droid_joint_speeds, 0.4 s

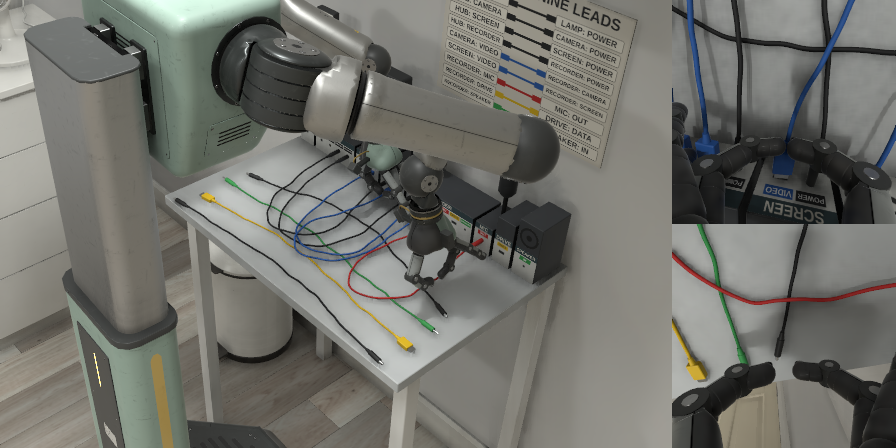R joints 72 43 -110 112 -73 -33 160, 407 -255 62, 10 -19 -98, 100 1 10, 14, tips 0 -17 129, 23 103 129, 0 15 130, -23 103 129. L joints 70 17 -104 74 -57 -13 60, 545 44 30, 8 -12 -99, -9 99 -13, 0, tips 0 12 130, 23 -90 138, 0 -6 132, -23 -90 138. Torso joints 865. Base. Camera -555 -1086 1156, 51 60 -61, 77 -64 2

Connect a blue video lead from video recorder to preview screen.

[-0.01, 0.00, 0.00, -0.01, 0.01, 0.00, -0.01, 0.89, 0.000, 0.000, 0.000, 0.000, 0.000, 0.000, 0.000, 0.000, 0.000, 0.000, 0.000, 0.000, 0.04, -0.01, -0.09, 0.07, 0.07, -0.11, 0.02, 1.00, 0.000, 0.000, 0.000, 0.000, 0.000, 0.000, 0.000, 0.000, 0.000, 0.000, 0.000, 0.000, 0.003, 0.000, 0.000, 0.000]
